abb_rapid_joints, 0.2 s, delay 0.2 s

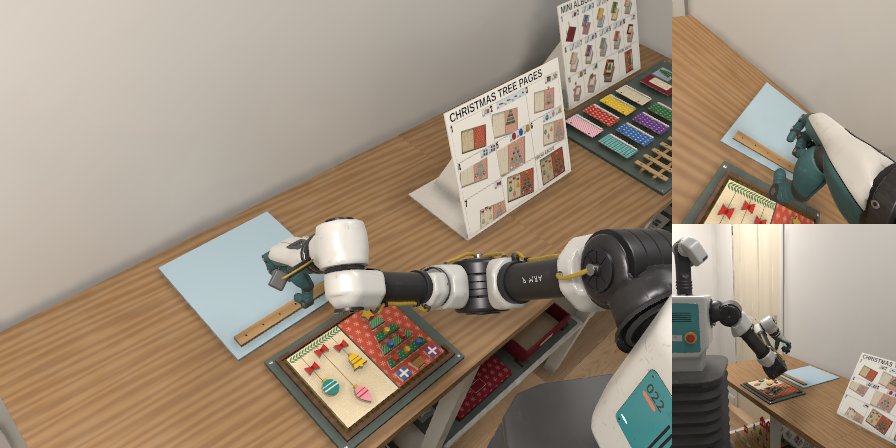R joints 8 36 119 5 -108 64, 404 -440 152, -2 2 -100, 49 -87 -3, 28, tips 16 17 106, 16 77 108, 6 44 75, -10 40 66, -21 38 59. Torso joints 365. Base. Camera 530 229 1008, -20 -68 -71, -98 19 9
MoveAbsJ [7.6,35.9,119.0,4.8,-107.6,64.4], vmax, fine, tool0;
g_MoveTo 28.1;
Set_thumb [15.8,17.2,106.4];
Set_index [16.1,77.0,108.1];
Set_middle [6.4,43.8,74.5];
Set_ring [-9.7,40.0,65.8];
Set_little [-21.5,38.5,59.1];
Set_torso [365.0];
Set_base [0.0,0.0,0.0];

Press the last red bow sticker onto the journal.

MoveAbsJ [-7.1,43.7,133.6,8.3,-108.6,76.7], vmax, fine, tool0;
g_MoveTo 28.7;
Set_thumb [15.7,17.0,106.3];
Set_index [16.1,77.1,108.1];
Set_middle [6.4,43.8,74.6];
Set_ring [-9.7,40.0,65.9];
Set_little [-21.3,38.5,59.2];
Set_base [-0.1,-0.1,0.0];
